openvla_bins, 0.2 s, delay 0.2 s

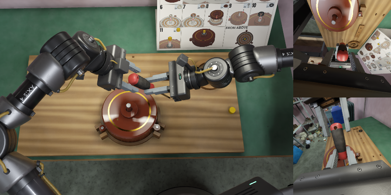R 6 -34 972, -92 16 36, -2 -93 37, 27. L -34 -51 925, 60 29 75, 10 -95 28, 50. Base. Camera 1088, 0 -37 -93

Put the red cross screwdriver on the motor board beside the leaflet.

131 120 133 128 137 124 0 104 136 127 128 128 128 115 128 128 128
